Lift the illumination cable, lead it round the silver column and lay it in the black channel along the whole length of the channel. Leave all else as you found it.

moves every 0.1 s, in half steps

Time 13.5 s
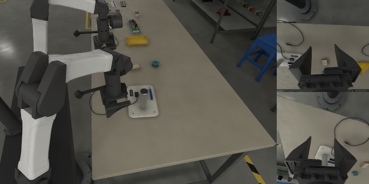C547 R468651365500600501466499594075 L446642451500600501466500594075

L500500500500500500491
R501500472500504500500 L498506483500490500500
R500498428500510500500 L494514456500476500485
R498494388500514500500 L489524433500462500500
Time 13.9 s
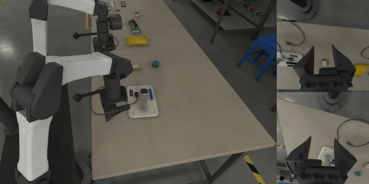C547 R468651358500600500469500595075 L446643447500600501459499591058

R502488371500516500500 L488530420500456500491
R503486370500516500500 L491534418500452500500
R502486368500518500500 L492538419500452500492
R499488366500518500500 L493540421500452500500
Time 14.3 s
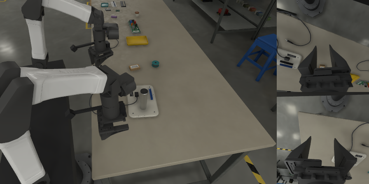C547 R468649335500600500479500598075 L444649433500600500435500576041

R499488366501518499500 L491542421501452499494
R499488366501518499500 L491546421501452499500
R499488368501516499500 L491556421500454500495
R495492397501512501500 L491564421500454500500
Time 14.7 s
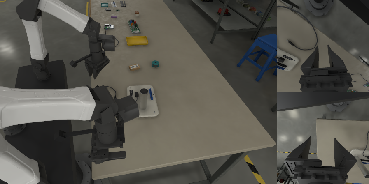C547 R468647313501600500489500599075 L443658420500600500416500555030

R493496438501508501500 L489568419500454500500
L489556436500462500500
L492536463
L495516486
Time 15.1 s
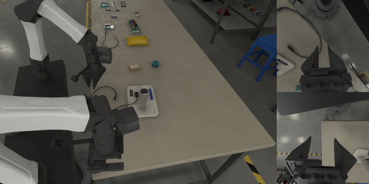C547 R468646308501600500492500600075 L441666410500600500407500538030

L496506496500498500500
hold
L497504497500500500497
L502514496497500497500
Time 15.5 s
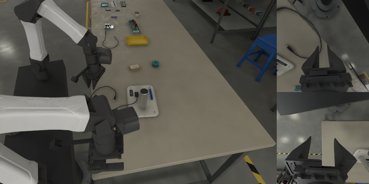C547 R468646307501600500492500600075 L441667410500600500407500537027

L504530496495500491500
L504542493493500490500
L503544494493500493495
L501540499
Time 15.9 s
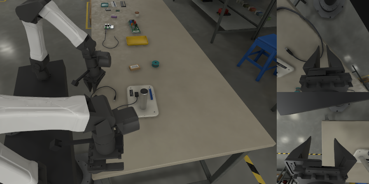C547 R468646307501600500492500600075 L442673409505600496407506537022

L501536501499500499500
L499528501
L499516501500500500478
L497516503
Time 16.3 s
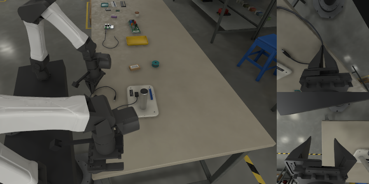C547 R468646307501600500492500600075 L442675409505600497407506537002

hold
L503516497499500499500
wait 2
L513480493501498501500
L522446485503496503500
L533412480504492507500
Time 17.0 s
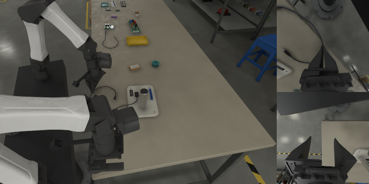C547 R468646307501600500492500600075 L442672409503600498407503536002

L540396473504492504500
L552388464503492500500
L561388453500492494500
L572392445497490491500
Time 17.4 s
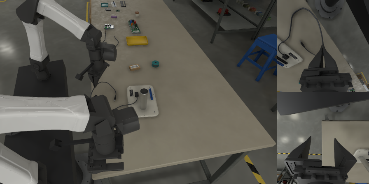C547 R468646307501600500492500600075 L450654403502600499405502531002

L578402440496490493500
L582414436496490493500
L585420430494490494500
L591432424495490491500
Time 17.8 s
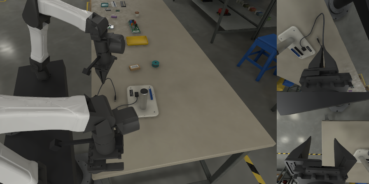C547 R468646307501600500492500600075 L465639392507600497404508525002

L597446422495490491500
L601468418490492487500
L604486418489492483500
L605498419485490478500
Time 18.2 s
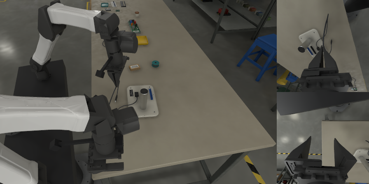C547 R468646307501600500492500600075 L483631379517598492404519519002

L605502425484490477500
L617504443482490473500
L630506465484490468500
L633516486487492466500
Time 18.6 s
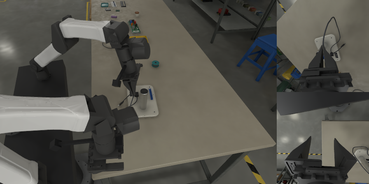C547 R468646307501600500492500600075 L503630368535592484408537511002

L630526514487490466500
L616530552491488473500
L604528586496488476500
L582528610502488482500
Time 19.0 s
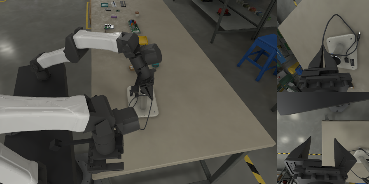C547 R468646307501600500492500600075 L523634373552583481416553503002

L561528625503488486500
L536534628506488497500
L515526629508488506500
L497516624508488509500
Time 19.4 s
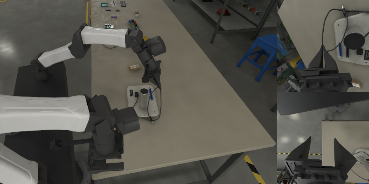C547 R468646307501600500492500600075 L531642395554583488416555499002

L479536620508488517500
L462552619508488526500
L449556620508488531500
L435558617506488536500
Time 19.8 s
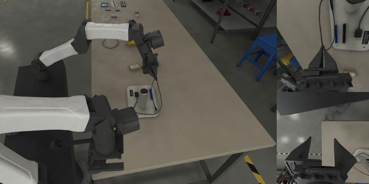C547 R468646307501600500492500600075 L527648415545589496411545495002

L428566610505490540500
L422572604505490540500
L423576596503492538500
L429574587502496534500
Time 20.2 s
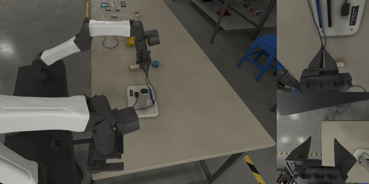C547 R468646307501600500492500600075 L515658433525597500404525491002

L433574578501498533500
L450558570
L470536567503498511500
L484522576506496503500
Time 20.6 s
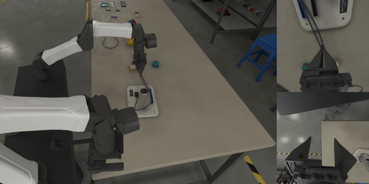C547 R468646307501600500492500600075 L508667441514599498401514493002

L488520586508492500500
L489520596513490499500
L488522600517490500500
L485518600521488502500
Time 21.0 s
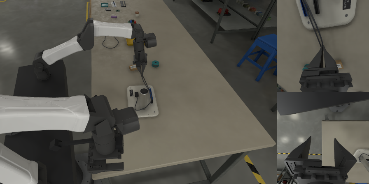C547 R468646307501600500492500600075 L510668443519598492402518494002

hold
hold
hold
L486502566521486508500
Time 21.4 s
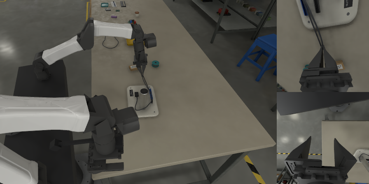C547 R468646307501600500492500600075 L510669443520598492402519494002

L492494541
L501486516521486505500
L509480495518490502500
L516460476516496493500
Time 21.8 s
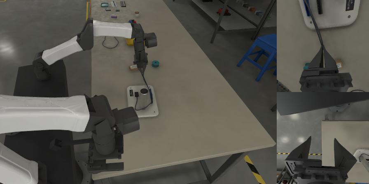C547 R468646307501600500492500600075 L511666441519598496402519491002

L525432460513504485500
L534404454510508476500
L535394447506510475500
L538398447505510473500
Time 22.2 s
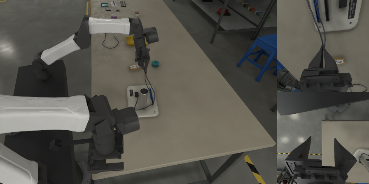C547 R468646307501600500492500600075 L516653434529596500405529495002

L537408449505510473500
L535416450504510472500
L539418451504510469500
L550420460504510463500
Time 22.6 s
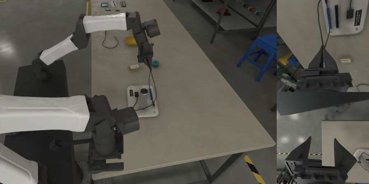C547 R468646307501600500492500600075 L522640425544590499410544501002

L556428469504512460500
L564440483505512459500
L568452496507510458500
L569460503508508456500
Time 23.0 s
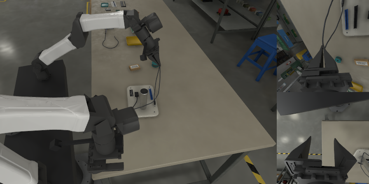C547 R468646307501600500492500600075 L532630422563578498423563507002

L568466499508510459500
L550470497506508469500
hold
L508494500
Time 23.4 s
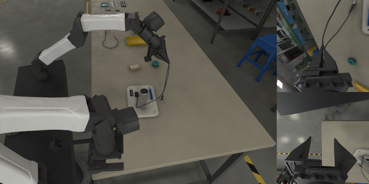C547 R468646307501600500492500600075 L541626422576565498436576513002

hold
L502500496
L499504499500502503500
L479526509501500516500
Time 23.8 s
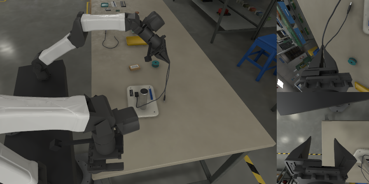C547 R468646307501600500492500600075 L541626422576565498436576513002

L457552516502500531500
L438572528502500542500
L430580536503498547500
L425580541500492547500
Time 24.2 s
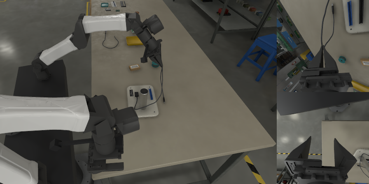C547 R468646307501600500492500600075 L532636426561579499422560514002

L427574542498486544500
L432570542495480541500
L435574542492476541500
L435580545490472542500
